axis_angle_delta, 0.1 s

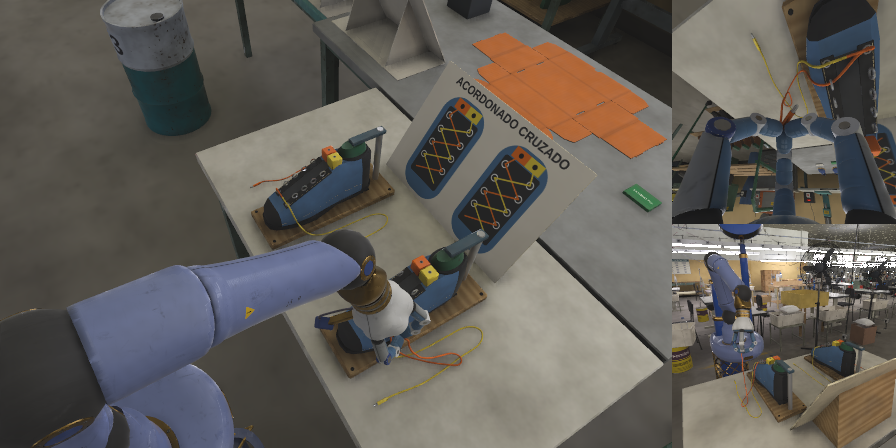R 526 -69 160, 34 -18 -92, 77 61 16, 1, tips 0 -11 133, 8 5 132, -4 3 133. Base. Camera 279 -277 856, 31 53 -79, 86 -50 0

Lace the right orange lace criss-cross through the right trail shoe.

position: 0.3 3.1 2.2; rotation: 0.20 -0.51 -0.84 19.9; gripper: 0.0; thumb: 0.0 0.4 -0.2; index: -0.4 -0.2 -0.2; middle: 0.5 -0.3 -0.3
